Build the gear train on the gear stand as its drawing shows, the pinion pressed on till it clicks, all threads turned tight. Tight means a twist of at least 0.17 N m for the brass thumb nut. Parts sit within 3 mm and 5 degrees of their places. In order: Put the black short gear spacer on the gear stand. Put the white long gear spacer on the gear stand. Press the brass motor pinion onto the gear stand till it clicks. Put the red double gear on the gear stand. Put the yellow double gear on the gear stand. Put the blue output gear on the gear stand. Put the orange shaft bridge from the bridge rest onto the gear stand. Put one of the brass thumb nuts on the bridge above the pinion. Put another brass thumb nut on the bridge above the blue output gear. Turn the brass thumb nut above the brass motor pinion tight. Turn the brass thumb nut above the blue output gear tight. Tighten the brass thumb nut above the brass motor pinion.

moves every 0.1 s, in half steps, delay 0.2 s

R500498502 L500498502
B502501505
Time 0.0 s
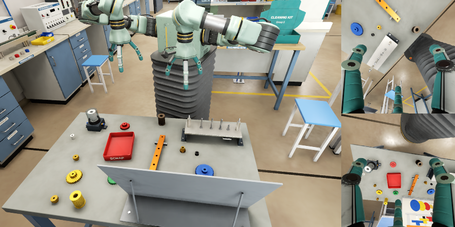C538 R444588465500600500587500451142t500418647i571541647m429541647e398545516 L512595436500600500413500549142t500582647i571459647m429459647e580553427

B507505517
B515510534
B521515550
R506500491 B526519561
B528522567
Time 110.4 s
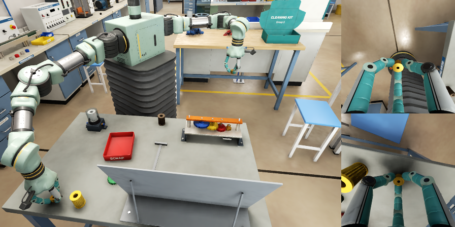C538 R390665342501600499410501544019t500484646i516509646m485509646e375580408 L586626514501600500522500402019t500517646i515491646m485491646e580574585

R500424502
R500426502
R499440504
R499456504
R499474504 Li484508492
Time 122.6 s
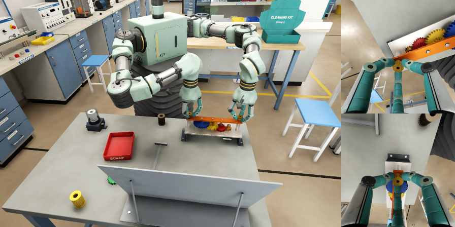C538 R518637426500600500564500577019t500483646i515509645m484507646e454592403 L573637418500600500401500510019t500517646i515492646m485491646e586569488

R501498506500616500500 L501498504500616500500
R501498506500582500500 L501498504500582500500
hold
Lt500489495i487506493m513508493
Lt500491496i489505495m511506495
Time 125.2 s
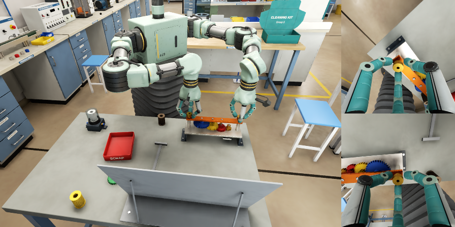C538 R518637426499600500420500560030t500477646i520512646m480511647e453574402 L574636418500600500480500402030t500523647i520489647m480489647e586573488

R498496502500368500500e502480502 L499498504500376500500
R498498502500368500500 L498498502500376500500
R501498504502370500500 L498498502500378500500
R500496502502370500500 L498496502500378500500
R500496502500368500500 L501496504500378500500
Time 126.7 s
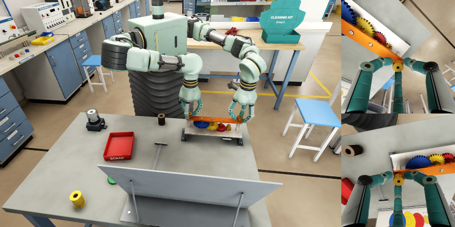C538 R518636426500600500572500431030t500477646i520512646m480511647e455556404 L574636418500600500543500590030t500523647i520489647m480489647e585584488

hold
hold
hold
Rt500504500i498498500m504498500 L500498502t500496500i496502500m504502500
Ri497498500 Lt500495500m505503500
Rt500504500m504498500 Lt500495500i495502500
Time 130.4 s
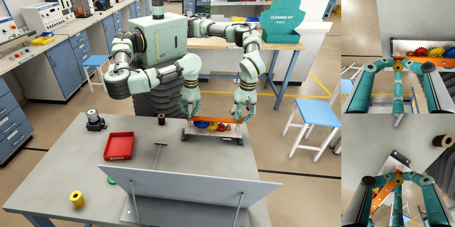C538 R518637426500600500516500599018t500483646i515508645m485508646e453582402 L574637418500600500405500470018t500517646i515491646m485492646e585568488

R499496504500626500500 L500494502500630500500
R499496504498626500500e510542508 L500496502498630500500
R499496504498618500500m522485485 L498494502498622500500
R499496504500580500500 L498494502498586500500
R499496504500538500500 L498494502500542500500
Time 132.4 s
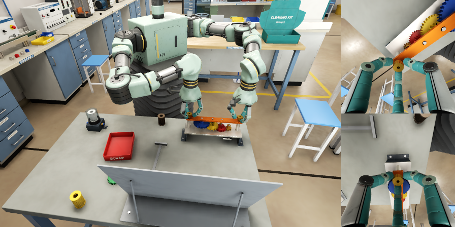C538 R518637426500600500557501582027t500479646i519511646m481510646e453586403 L574637418499600500402499522027t500522647i519489647m481490647e585567488

R500496502500370500500 L501498504500374500500
R500496502500370500500i501500500 L501498504500374500500
R499498504500370500500m500501500 L501498504500376500500e497520494
R498498502500368500500 L498496502500376500500
R498498502500368500500 L498496502500376500500
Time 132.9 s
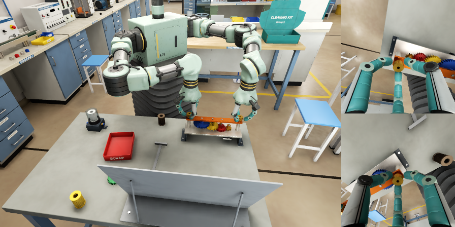C538 R518637426499600500459500591029t500477646i520512647m480511646e453577402 L574637418500600501428500431030t500523647i520489647m480489647e585569488

R500496502500370500500 L499496504500374498500
R501496504502370500500 L501498504500374498500
R501496504502370500500 L501498504500376500500
R500496502500368500500 L501498504500376500500e497524496
R500498502500368500500 L499498504500376500500
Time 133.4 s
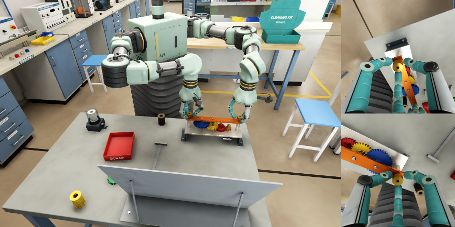C538 R518637426499600500401499512030t500477646i520511647m480512646e453570402 L574637418500600500517500401030t500523647i520489647m480489647e586572488

R500498502500370500500 L499498504500374500500
R499498504500370500500 L499498504500376500500
R498496502500370500500 L499498504500376500500
R498496502502368500500 L498496502500376500500
R500498502502368500500 L498498502500374500500
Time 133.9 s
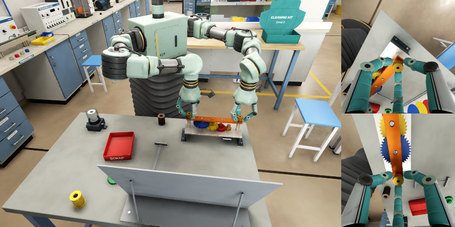C538 R518637426499600500439499421030t500477646i520511647m480512646e454563403 L574637418500600500591500459030t500523647i520489647m480489647e586576488

R500498502500370500500 L498498502500374500500
R501498504500370500500 L499498504500376500500
R501496504500370500500 L501496504500376500500
R501496504500376500500 L501498504500376500500e491526494
R498496502500414500500 L500496502500376500500
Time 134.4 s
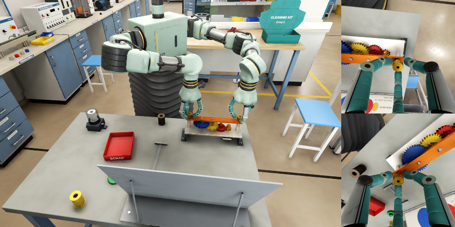C538 R518637426500600500536500407030t500477646i520511647m480512646e455557404 L574637418500600500584500554030t500523647i520489647m480489647e586580488

L498498502500382500500
L499496504500418500500
L499498504
L499498504500490500500
hold
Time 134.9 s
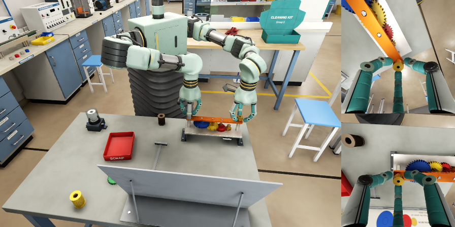C538 R518637426500600500582500442030t500477646i520511647m480512646e455555405 L574637418500600500510500599030t500523647i520489647m480489647e585584488

hold
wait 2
Rt500504500i495497500m504497500 Lt500495500i496502500m505502500
hold
Rt500504500i495497500m504497500 Lt500495500i496503500m505503500
Rt500504500i499500499m501500500 Lt500499500i496503500m505503500
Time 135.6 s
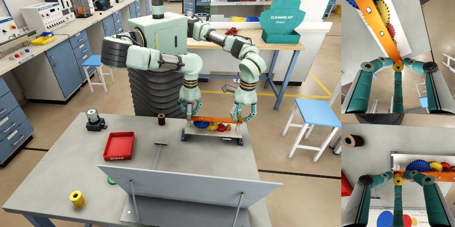C538 R518637426500600500581500442026t500479646i518510647m482511647e455555405 L574637418500600500506500600026t500521647i518489647m482489647e585585488

Rt500501500i498499499m502499499 Lt500498499i498501499m502501499
Rt500507497i489494495m511494495 Lt500491496i490506494m510506494
Rt500514493i480488489m519489489 Lt500484492i481511488m519511488
Rt500518490i474486484m524486484 Lt500480490i477514485m524514484
R500498502500522500500i475487484 L501496504500524500500m523513485
R498498502500566500500m523487485 L501496504500568500500i478513486
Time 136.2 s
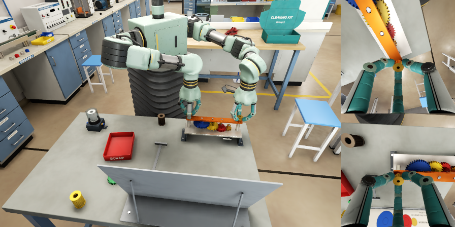C538 R518637426500600500581500442019t500483646i516508646m484509646e455555405 L574637418500600500506500600019t500518646i515491646m485491646e585585488

R498496502500604500500 L501496504500606500500
R498496502498622500500 L500496502500626500500
R498496502498626500500 L500496502500630500500
R498496502498628500500 L501496504498630500500
R498496502500628500500 L501496504498630500500
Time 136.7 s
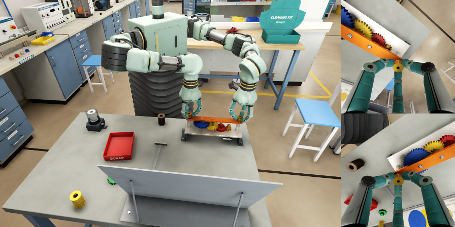C538 R518637426500600500532500405018t500483646i515508646m485509646e454557404 L574637418500600501565500576018t500517646i515491646m486491646e585582488

R498496502500628500500 L501496504500630500500
R498496502500628500500e497518496 L500496502500630500500e493488495
R498496502498628500500e501534496 L500496502500630500500
R499496504498626500500 L501496504498630500500
R499496504500626500500 L501496504498630500500
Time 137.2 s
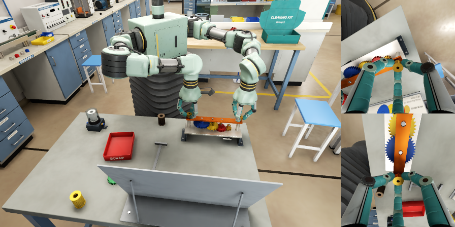C538 R518637426500600500437500422018t500483646i515508646m485508646e454562403 L574637418500600500599500484018t500517646i515491646m486491646e586577488

R499496504500626500500 L501494504500630500500
R498496502500628500500 L501496504500632500500
R499496504498628500500 L501494504500632500500
R499496504498628500500 L501494504498630500500
R499496504500626500500 L501496504498630500500
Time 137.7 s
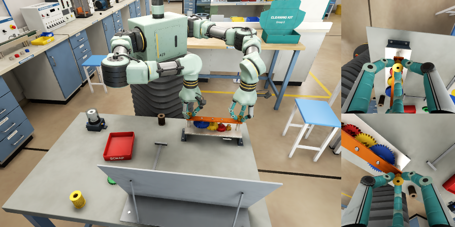C538 R518637426500600500401500510018t500483646i515508646m485508646e453570402 L574637418500600501537501407018t500517646i515491646m485491646e586573488

R499496504500626500500 L501494504498630500500
R499496504500628500500 L501494504500630500500e490496492
R499496504500628500500 L501494504500630500500
R499496504500628500500 L500496502500630500500
R499496504500626502500 L500494502498632500500
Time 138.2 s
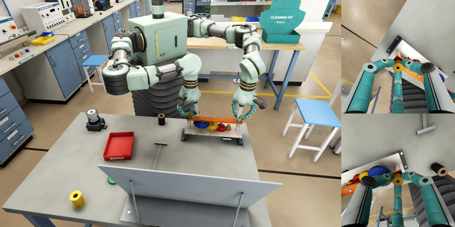C538 R518637426500600500455500589018t500483646i515508646m484508646e452577402 L574637418500600501440500420018t500517646i515491646m485491646e586570488

R501496504498626502500 L500494502498632500500
R501496504498626500500i478487486m524489486 L501494504498630500500
R501496504498628500500 L500494502498630500500
R498496502500628500500 L500494502500630500500
R498496502500628500500 L500494502500632500500
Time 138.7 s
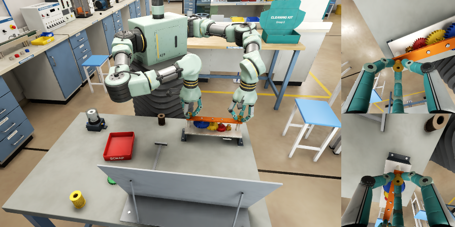C538 R518637426500600500550500586018t500483646i515508646m485508646e453585402 L574637418500600500400500509018t500517646i515491646m485491646e585568488

R499496504500626500500 L500494502500632500500
R499496504498602500500 L500494502498606500500
R501496504498560500500 L500494502498562500500
hold
R500496502500504500500
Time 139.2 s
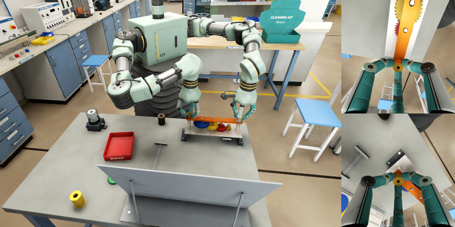C538 R518637426500600500599500512018t500483646i515508646m485509646e453593404 L574637418500600500449499586018t500517646i515492646m485492646e584565487

hold
hold
R499496504500496500500t500509496i488493494m512493494 L498496502500496498500t500490496i488507494m512507494
R499498504500490500500t500499500i499500500m501500500 L498496502500488498500t500501500i499500500m501500500
R498498502500470500500t500498500i501501500m499501500 L499496504500470500500t500501500i501499500m499499500
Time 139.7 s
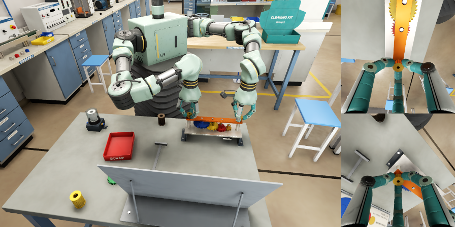C538 R518637426500600500600500508019t500483646i515508646m485509646e454593404 L574637418499600500454499589018t500517646i515492646m486491646e584565488

R498498502500448500500t500498500i502501500m498502500 L499498504500446500500t500502500i502498500m498499500
R500498502500418500500t500497500i503501500 L499498504500418500500t500503499i503498499m497499499
R501496504500394500500t500498500 L498498502500394500500e497518494
R500496502500380500500i502501500m499501500 L498498502500380500500i501499500
R500496502500376500500t500499500i502501500 L501498504500376500500t500501500m498499500
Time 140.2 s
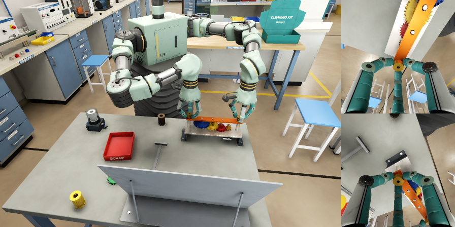C538 R518637426500600500590500544026t500479646i518511647m482511647e453591403 L574637418500600500424500565026t500522646i518490646m483490646e584565488

R500498502500376500500m499501500 L501498504500376500500i501499501
R498498502500376500500t500499501 L501498504500376500500
R498498502500376500500t500499501m499500500 L499498504500374500500
R498496502500376500500 L499496504500374498500
R501496504500376500500 L499496504500376498500m499500501
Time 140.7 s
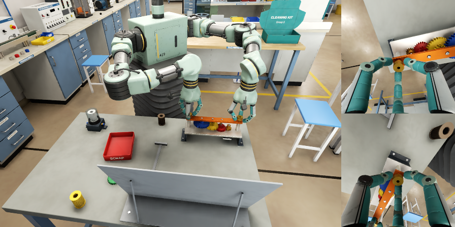C538 R518637426499600500514500599029t500478647i520512647m481512647e453582402 L574637418499600501403500474029t500523646i520489647m481489646e585568488

R501496504500376500500 L499498504500376500500
R501498504500376500500 L501498504500376500500e498520498
R500498502502376500500 L501498504500374500500
R500498502502374500500 L501498504500374500500
R500496502500374500500 L499496504500374500500
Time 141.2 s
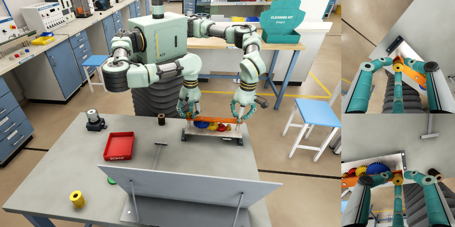C538 R518637426500600500426500567030t500477647i520512647m480511647e453574402 L574637418500600500468500405030t500523646i520489647m479489647e585570488

R498496502500376500500 L499496504500376500500
R499496504500376500500 L499498504500376498500
R499496504500376500500 L498498502500376498500e495524495
R500496502500374500500 L499498504500376500500
R500498502500376500500 L501498504500376500500
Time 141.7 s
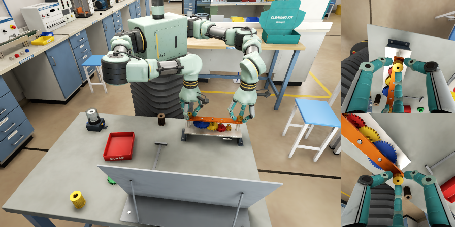C538 R518637426499600500403499475030t500477647i520512647m480511647e453568402 L574637418500600500561500421030t500523646i520489647m479489647e586573488

R500498502500376500500 L501498504500374500500
R501498504502376500500 L498498502500374500500
R498496502502374500500 L498496502500376500500
R498498502500376500500 L499498504500376500500
R500496502500376500500 L499498504500376500500
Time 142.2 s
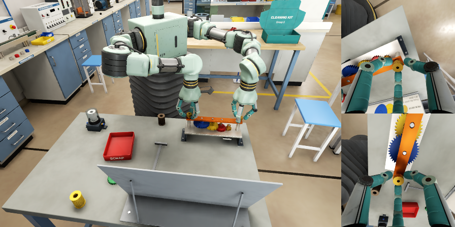C538 R518637426499600500467500406030t500477647i520512647m480511647e454562403 L574637418500600500600500507030t500523646i520489647m479489647e586577488

R501498504500376500500 L501498504500374500500
R500496502500374500500 L501496504500376500500
R498498502500374500500 L500498502500376500500e489526494
R498496502500382500500 L498496502500382500500
R501498504500420500500 L499498504500418500500
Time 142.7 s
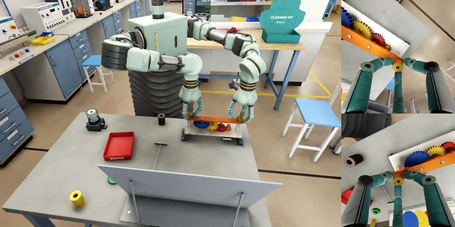C538 R518637426500600500560500420030t500477647i520512647m480511647e455557404 L574637418500600500550500587030t500523646i520489647m479489647e586581488

R501498504500460500500 L499498504500460500500
hold
hold
hold
Rt500505500i496497500m504498500 Lt500497501i496502500m505502500
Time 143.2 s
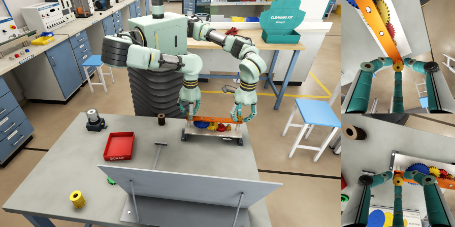C538 R518637426500600500589500455030t500477647i520512647m480511647e455554405 L574637418500600500506500600030t500523646i520489647m479489647e585584488

Rt500506500i495497500m505498500 Lt500496501m505503500
Rt500506500i495497500m505498500 Lt500495500i495503500m505503500
Ri494497500m501500500 Lt500494500i495503500m505503500
Rt500505498i493496497m506496497 Lt500498499i498501499m503501499
Rt500512493i484491490m515491491 Lt500491496i490506494m511506494
Rt500515492i482489488m519489489 Lt500484491i481511487m520511487
Rt500514493i483490489m518489490 Lt500480489i476514484m525514483
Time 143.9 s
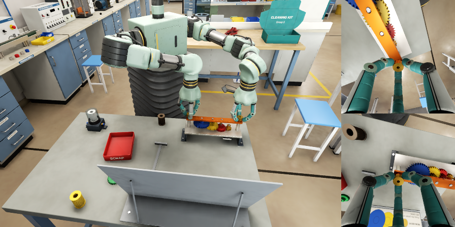C538 R518637426500600500589500455021t500482648i516509648m483510647e455554405 L574637418500600500506500600021t500519648i516490648m484491648e585584488

R500496502500508500500m517490491 L501496504500508500500m524514484
R500496502500546500500i482491489 L500494502500546500500
R500496502500590500500t500514493i482490489m517489490 L500494502500588500500
R498496502498618500500 L500494502498618500500
R498496502498628500500t500515492i481490488m518489489 L501494504498628500500
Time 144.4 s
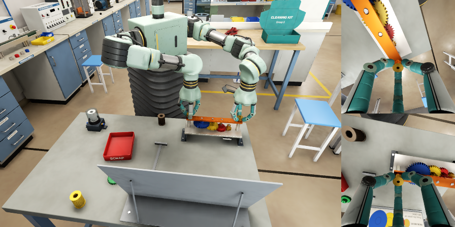C538 R518637426500600500585500448019t500483646i515508647m484509646e455554405 L574637418500600501514499599018t500517646i515491646m486492646e585584488

R498496502500630500500t500517492i479489487m520488488 L501494504498632500500
R498496502500632500500t500519490i476487485m522486486 L501494504500632500500
R498496502500632500500i476487484m523486485 L498494502500632500500
R498496502498630500500 L498494502500630500500
R498496502498630500500e500514498 L501494504498630500500e495490497
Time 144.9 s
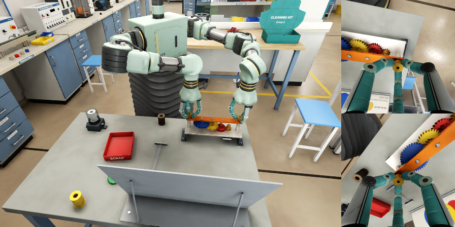C538 R518637426500600500505500400018t500483646i515508646m485509646e454559404 L574637418500600500590500543018t500517646i515491646m485492646e586579488

R498496502498630500500e499530496 L501494504498630500500
R498496502500632500500 L501494504498632500500
R498496502500632500500 L501494504500632498500
R496496503498630500500 L501494504500632498500
R497494505498630500500 L501494504500630500500
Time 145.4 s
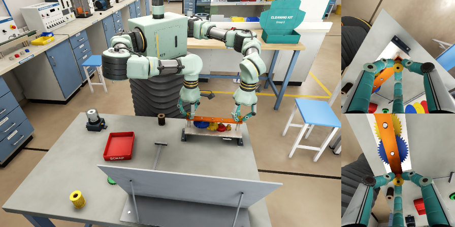C538 R518637426500600500417500444018t500483646i515508646m485509646e453565403 L574637418499600500584501445018t500517646i515490646m485492646e586576488

R499494504498630500500 L501494504500630500500
R499496504500630500500 L501494504500630500500
R499494504500630500500 L501494504498632500500t500482491i478515485m524513484
R499494504500630500500 L501494504498632500500
R499496504500630500500 L501494504498632500500
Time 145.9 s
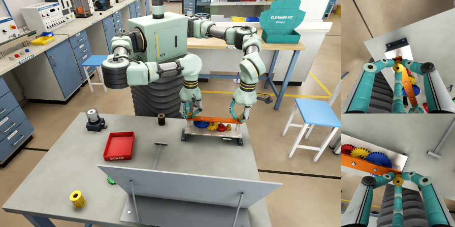C538 R518637426500600500409500542018t500483646i515508646m485509646e453572402 L574637418500600501496501400018t500517646i514490646m485492647e586571488

R499494504500630500500 L500494502500630500500
R499494504498630502500 L500494502500630500500
R499494504498632502500 L500494502500630500500e491500494
R499494504500632500500 L500494502498632500500
R501494504500630500500 L501494504498632500500
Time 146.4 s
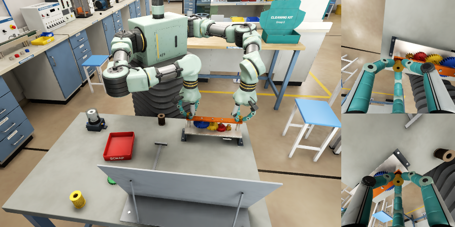C538 R518637426500600500489500599018t500483646i515508646m484509646e452579402 L574637418500600501413500452018t500517646i514491646m485492646e585568488

R501494504500630500500 L500494502498632500500
R501494504498630500500 L500494502500630500500
R501494504498630500500 L500494502500630500500
R501494504498622500500 L499494504500624500500
R501494504500584500500 L499494504498586500500
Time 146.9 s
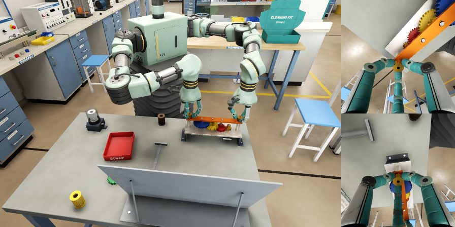C538 R518637426499600500579500561018t500483646i515508646m485509646e453588403 L574637418500600500414500550018t500518647i514492646m485492646e585567488

R501494504500542500500 L499494504498542500500
hold
L499494504500502500500
hold
hold
